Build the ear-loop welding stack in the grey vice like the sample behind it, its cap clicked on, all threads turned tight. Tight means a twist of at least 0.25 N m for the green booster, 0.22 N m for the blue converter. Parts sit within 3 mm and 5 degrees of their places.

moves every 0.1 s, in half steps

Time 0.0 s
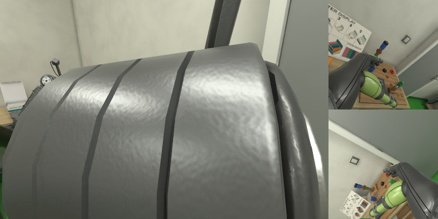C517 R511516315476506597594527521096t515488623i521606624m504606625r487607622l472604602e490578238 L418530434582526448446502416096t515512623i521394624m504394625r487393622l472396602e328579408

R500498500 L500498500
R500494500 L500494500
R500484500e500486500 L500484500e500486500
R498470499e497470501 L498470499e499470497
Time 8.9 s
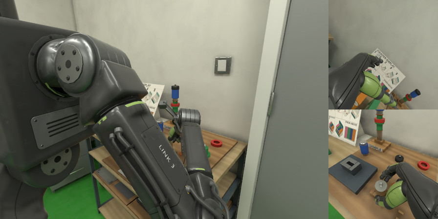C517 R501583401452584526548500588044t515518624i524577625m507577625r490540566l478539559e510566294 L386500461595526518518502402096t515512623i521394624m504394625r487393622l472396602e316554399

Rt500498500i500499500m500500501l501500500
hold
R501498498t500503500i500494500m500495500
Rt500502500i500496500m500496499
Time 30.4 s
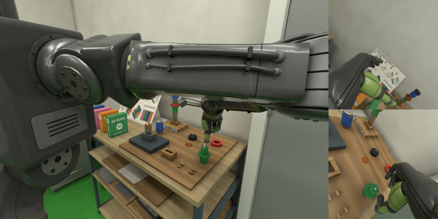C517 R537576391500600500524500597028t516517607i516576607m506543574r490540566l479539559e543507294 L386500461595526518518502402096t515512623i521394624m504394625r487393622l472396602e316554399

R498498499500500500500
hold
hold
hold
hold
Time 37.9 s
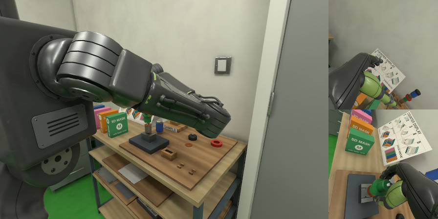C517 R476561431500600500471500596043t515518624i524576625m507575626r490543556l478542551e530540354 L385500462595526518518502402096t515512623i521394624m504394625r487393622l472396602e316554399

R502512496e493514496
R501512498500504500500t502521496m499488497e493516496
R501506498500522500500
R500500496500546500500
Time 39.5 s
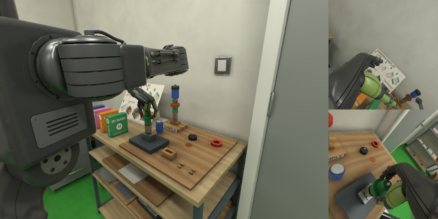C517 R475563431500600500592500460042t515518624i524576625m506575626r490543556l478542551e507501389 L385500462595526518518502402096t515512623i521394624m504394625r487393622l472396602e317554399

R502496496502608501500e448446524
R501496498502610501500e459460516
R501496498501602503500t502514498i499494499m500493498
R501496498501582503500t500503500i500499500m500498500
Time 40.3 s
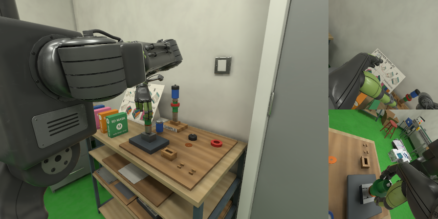C517 R475563431501600500520499402046t514515625i524577625m506576626r490543556l478542551e500496392 L386500461595526518518502402096t515512623i521394624m504394625r487393622l472396602e317554399

hold
R501498498502478501500t501495500i500507500m500507500r500499502l500499501
R500500500500452500500t501494500i500508500m500508499r500498504l500499504
R500500500500422500500i500505500r501497505l500499503
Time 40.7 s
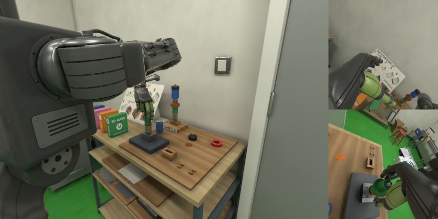C517 R475564431500600500544500410057t515511625i524584625m506583625r490541559l478541553e499495393 L386500462595526518518502402096t515512623i521394624m504394625r487393622l472396602e317554399

R500498500500402500500t500499500i499500500m500501500r500499506l501499505e492468498
R501496498500392500500i500498500r500500504
R502496496501390498500r500500504l500500503
R502496496501392498500l500500502
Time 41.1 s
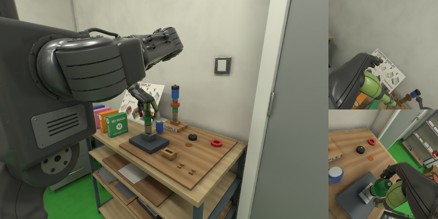C517 R475563431500600501595500470056t515511625i524582625m506583626r490540564l478540557e501487391 L385500461595526518518502402096t515512623i521394624m504394625r487393622l472396602e317554399

R501496498498392499500r500500502
R501496498498392499500
R501496498500392500500r500500501l501500501
R500496496500390500500e556472449
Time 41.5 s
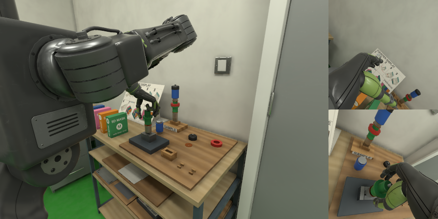C517 R476563431500600500592500540056t515511625i524582625m506582626r490541566l478540558e510481383 L385500462595526518518502402096t515512623i521394624m504394625r487393622l472396602e317554399

R500498496501390498500
R502498496501392498500l500499501
R502498496500392500500t500504500i500495500m501494500
R504498497500392500500e557496428
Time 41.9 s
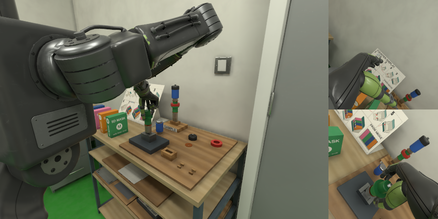C517 R475563431500600500533500594055t515511625i524581625m506581626r490540566l479539559e524478370 L385500461595526518518502402096t515512623i521394624m504394625r487393622l472396602e317554399

R504498497500396500500t500504500i500495500m500494500
R503498499500414500500t500504500i500495500m500496500e529500459
R503498499500442500500t500504500m500500499e524516474
R503498499502490501500t500501499i499500500m500499499e519530489
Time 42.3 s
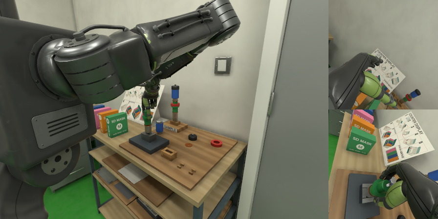C517 R475563430500600499470501596046t515515625i524576625m506576626r490540566l479539560e531478360 L385500461595526518518502402096t515512623i521394624m504394625r487393622l472396602e317554399

R503498499502536501500t500514498i499494499m500493498r500500499l500500499
R501498498500572500500t502527494i498487498m499485496r500500497l501500497
R500498500500594500500t504534490i498483496m499482494
R500498500502606501500t503530492i498485497m500484495r500500497l501501497e451506569
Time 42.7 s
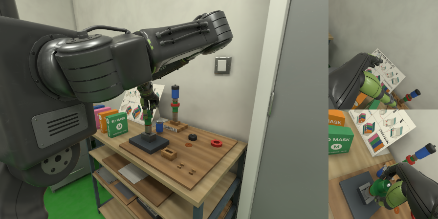C517 R476563431500600499525501597042t515518624i524575625m505575625r490540563l479539557e530483365 L386500461595526518518502402096t515512623i521394624m504394625r487393622l472396602e317554399

R500498500502610501500t503528493m500485496r500500497l501501497
R499498502502610501500t502524495i499487498m500487497
R500498500500610500500t502519496i499490498m500489497r500500497l500500498e425510572
R501498498500612500500t502514498i499493499m500492498r500500497l500500498e422504564
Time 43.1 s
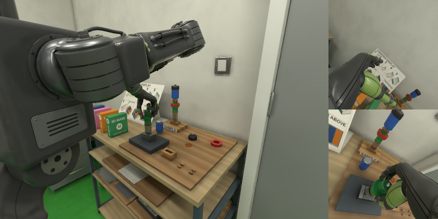C517 R476563431500600500588500547042t514517624i524575625m506574625r490540560l479540554e516485380 L385500462595526518518502402096t515512623i521394624m504394625r487393622l472396602e317554399

R501500498500610500500t502510499i499495499m500494499l500500498
R499500497500610500500t502508499i499496499m500495499r500501497l500501498
R499500497499610502500m500496499
R499502497499610502500t503510499m500495499e453516528
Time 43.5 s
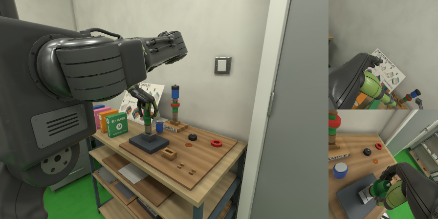C517 R476563431500600500597500477044t514516624i524575625m506575625r490541557l479541552e504490389 L385500462595526518518502402096t515512623i521394624m504394625r487393622l472396602e317554399

R499502497499610502500t503514498i499494499m500493498r499502499l500501499
R499500497501610503500t503518497i499491499m500491498e476524517
R501502498501608503500t502515497i499493499m500492498
R501502498502590501500t500505500i500497500m500497500r500499500
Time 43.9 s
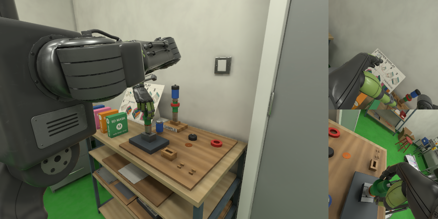C517 R475563431501600500543499410043t515517624i524575625m506574625r490542556l478542551e499494393 L385500462595526518518502402096t515512623i521394624m504394625r487393622l472396602e317554399

R501502498502566501500t499498500i500501500m500501500r501499500l500499501
R501502498501538503500t499496500i500503500m500503500
Rt500495500i500505500m500505500
Rt501495500i500506500m500507500r500498503l500500502
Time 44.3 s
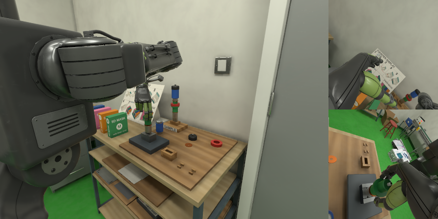C517 R475564431500600500520500402052t514512624i524579625m506579625r491541557l478541552e500497392 L386500462595526518518502402096t515512623i521394624m504394625r487393622l472396602e317554399

Rt501498500r500499506l500499503
R502496496500498500500m500503500
R502496496500480500500r500500503l501499505
R501496498500456500500r499500502
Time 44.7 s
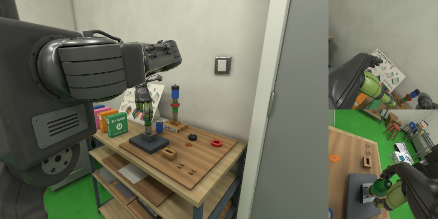C517 R475564431500600500531500405056t515511624i524582625m506583625r491540562l478539556e500496392 L385500462595526518518502402096t515512623i521394624m504394625r487393622l472396602e317554399

R501498498500426500500r499500502l501500504
R501498498500404500500m501500500
R499496497501394498500r500500502
R501496498501390498500r500500502e513462486
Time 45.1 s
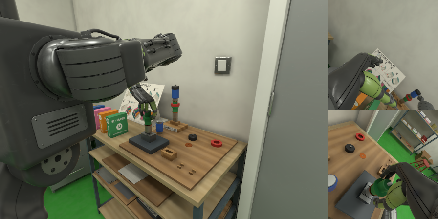C517 R475564431500600500580500440056t515511624i524582625m506583625r490540564l479539559e500491392 L385500462595526518518502402096t515512623i521394624m504394625r487393622l472396602e317554399

R501496498500390500500
R501496498500392500500
R502496496500392500500
R502498496498392499500
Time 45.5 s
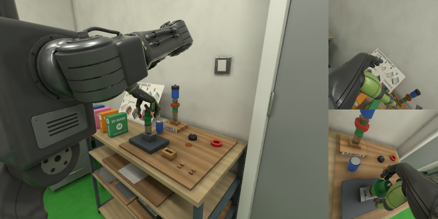C517 R476563431500600500596500528056t515511624i524582625m507583625r490540566l479539559e508483386 L385500461595526518518502402096t515512623i521394624m504394625r487393622l472396602e317554399

R501498498501392498500e552472452
R501498498501392498500
R500496496500392500500
R503498495500392500500t500505500i500495500m500495500
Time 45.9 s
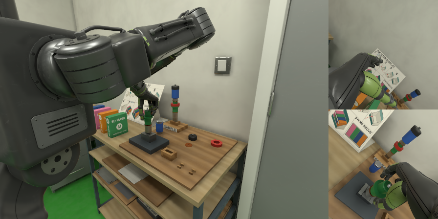C517 R475563431500600500544500590056t515511624i524582625m507582625r490540566l479539559e521479374 L385500461595526518518502402096t515512623i521394624m504394625r487393622l472396602e317554399

R504498495500394500500
R504498497500396500500t500505500i500495500m500495500e541492440
R503498499500412500500t500504500i500495500m500495500e525494459
R501498498500436500500t500504500m499500500e519508474
